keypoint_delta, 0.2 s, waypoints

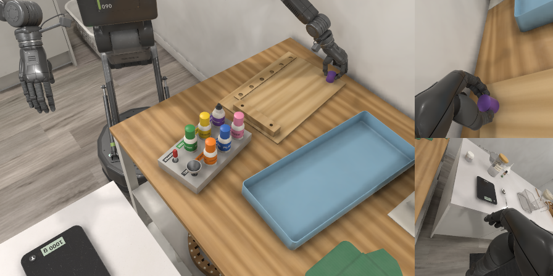R -446 764 801, 0 100 0, 22 0 -98, 96, tips 15 -12 123, 21 106 124, 4 106 125, -13 107 122, -28 104 102. L 517 1040 1209, 0 100 0, -93 0 38, 26, tips 15 -25 124, 24 -66 125, 7 -67 125, -10 -40 63, -21 -40 58. Base. Camera 1081, 0 77 64, 100 0 0

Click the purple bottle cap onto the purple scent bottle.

R500500500500500500500500500 L494483496514500494486500505t501492498i499503499m500505498r500500497l501500499 B500500500
